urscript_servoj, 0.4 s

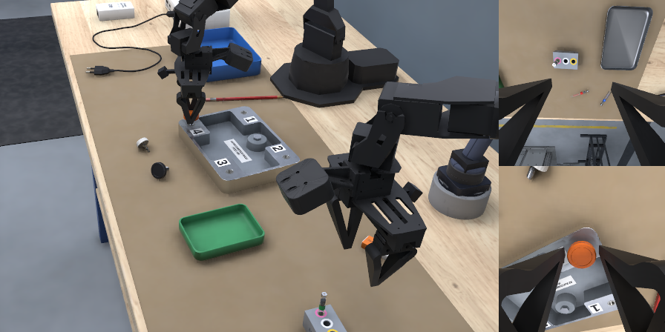R joints 23 10 110 1 60 -143, 401 -327 907, -1 0 -100, -26 -97 0, 38. L joints 39 2 96 -3 82 40, 354 245 1032, 4 3 -100, -1 100 3, 66. Camera 686 709 1552, -30 -76 -58, -94 33 5
servoj([0.3932, 0.1822, 1.9189, 0.0089, 1.0482, -2.4918]) # right
rq_move(109) # right
servoj([0.6814, 0.0367, 1.6697, -0.0511, 1.4241, 0.6935]) # left
rq_move(0) # left

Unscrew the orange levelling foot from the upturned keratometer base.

servoj([0.3920, 0.1821, 1.9189, 0.0089, 1.0481, -1.5956]) # right
